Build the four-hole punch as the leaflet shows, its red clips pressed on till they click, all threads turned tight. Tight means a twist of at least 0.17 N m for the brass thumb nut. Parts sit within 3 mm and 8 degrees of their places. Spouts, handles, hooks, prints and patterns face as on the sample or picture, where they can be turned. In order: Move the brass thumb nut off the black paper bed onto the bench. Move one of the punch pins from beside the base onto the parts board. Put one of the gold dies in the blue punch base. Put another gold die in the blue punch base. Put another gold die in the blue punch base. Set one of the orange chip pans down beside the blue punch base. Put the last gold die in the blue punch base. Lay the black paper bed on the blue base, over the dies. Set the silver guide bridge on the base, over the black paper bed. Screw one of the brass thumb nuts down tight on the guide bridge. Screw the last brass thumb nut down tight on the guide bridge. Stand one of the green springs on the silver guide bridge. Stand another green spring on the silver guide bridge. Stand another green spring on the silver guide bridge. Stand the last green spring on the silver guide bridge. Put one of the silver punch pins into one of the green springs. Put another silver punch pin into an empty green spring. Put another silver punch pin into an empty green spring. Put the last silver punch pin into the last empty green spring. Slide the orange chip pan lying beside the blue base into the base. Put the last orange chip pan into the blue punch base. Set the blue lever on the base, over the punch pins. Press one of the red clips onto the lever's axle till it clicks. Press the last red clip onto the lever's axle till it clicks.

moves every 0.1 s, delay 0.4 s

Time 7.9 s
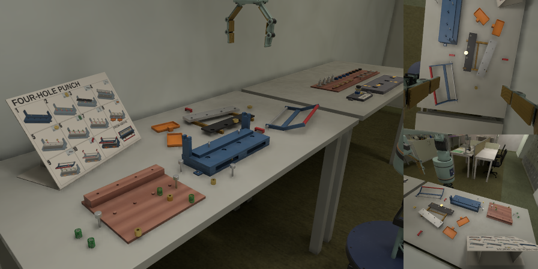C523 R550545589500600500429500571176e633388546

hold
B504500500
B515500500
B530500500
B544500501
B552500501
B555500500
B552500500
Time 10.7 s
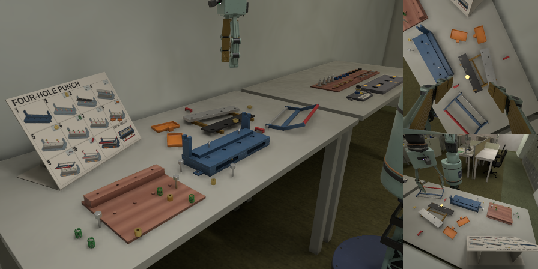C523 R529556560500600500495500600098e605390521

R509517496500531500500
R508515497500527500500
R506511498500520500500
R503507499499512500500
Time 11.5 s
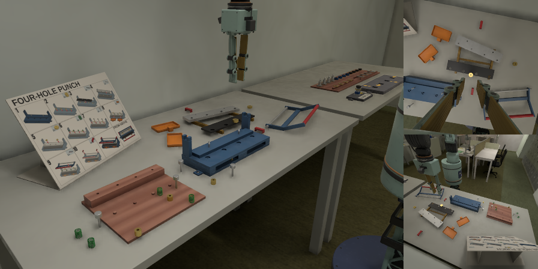C523 R536570557500600500570500571039e601393523

hold
hold
R500503501e500504500
R500510500e500511500
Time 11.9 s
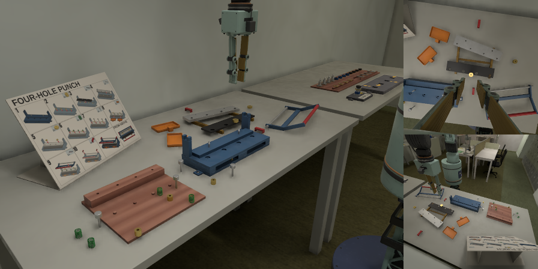C523 R536570557500600500571500571039e601393523

R500518500e499519500
R500524500e498523501
R500527500e497525502
R500526500e497524501
R500522500e499522500
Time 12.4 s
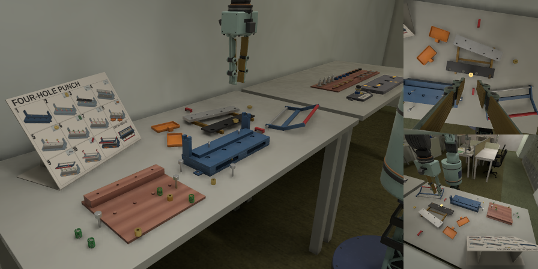C523 R536573557500600500571500571039e601397523

R500519500500500500500e501520500
R500519500e501520499
R500520500e500521500
R500520500e500521500
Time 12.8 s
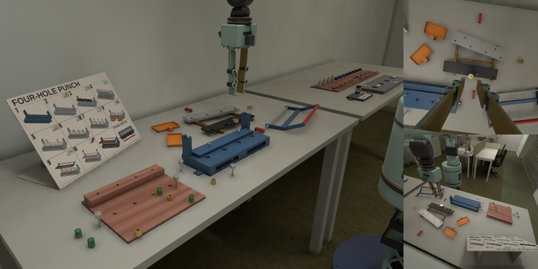C523 R536584557500600500571500571039e600407524

R500521500e500521500
R500520500e501521500
R500516500e503519498
R500508500e504512498
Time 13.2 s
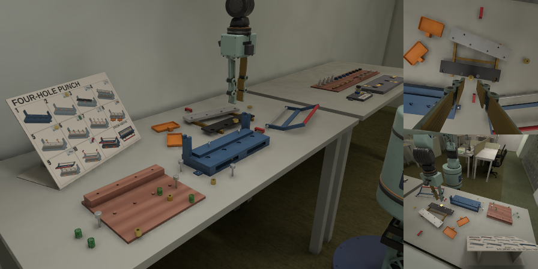C523 R536592557500600500571500571039e600416524

hold
R500500500
hold
hold
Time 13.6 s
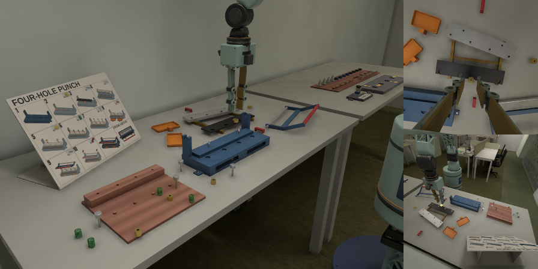C523 R536600557500600500571500571039e601423523

R500501500
R500504500
R500508501500501500500
R500515501
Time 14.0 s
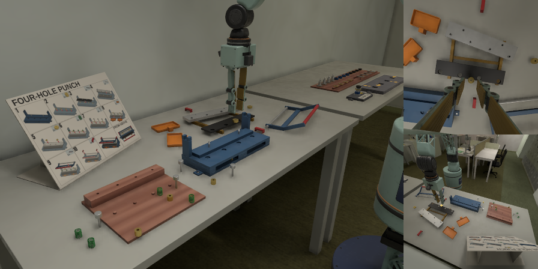C523 R536600557500600500571500571039e601423523

R500519501500502500500
R500519500
R501516500500501500500
R500512500
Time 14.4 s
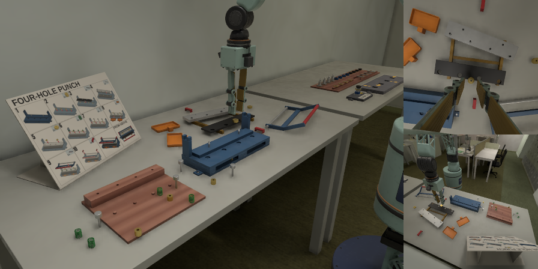C523 R536602557500600500571500570039e599425524

R500509500500500500480
R500505500500498500500
R500502500500497500500
hold
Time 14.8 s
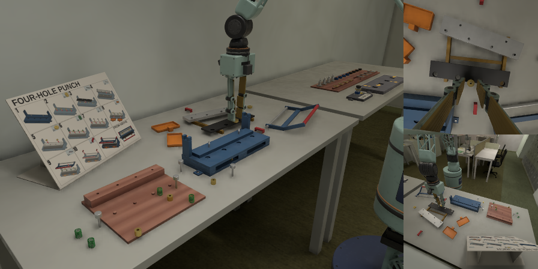C523 R536610557500600500573500569039e595429526

hold
hold
hold
R500495500
